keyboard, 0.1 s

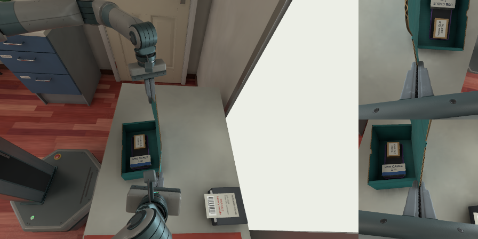R -24 566 144, 2 79 61, 100 2 -5, 2. L -78 541 460, 5 98 -18, -93 -2 -37, 2. Base. Camera 713, 7 83 56, 100 -8 0

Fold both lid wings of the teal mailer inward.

R> a6 f1 w2 e6 x2 L> a6 s4 q5 l1 x2
